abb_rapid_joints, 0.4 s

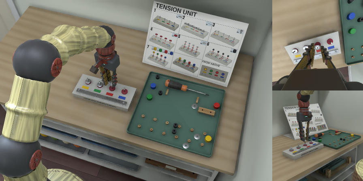R joints -18 12 30 89 0 48 13, 578 176 87, 0 1 -100, 7 -100 -1, 23. Torso joints 141. Camera 35 -401 1153, 44 35 -83, 60 -80 -3
MoveAbsJ [-17.6,12.3,30.2,88.6,0.4,48.4,13.1], vmax, fine, tool0;
g_MoveTo 23.5;
Set_torso [141.1];

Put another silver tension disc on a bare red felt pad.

MoveAbsJ [-17.5,12.4,30.3,88.7,0.4,48.1,13.0], vmax, fine, tool0;
g_MoveTo 20.5;
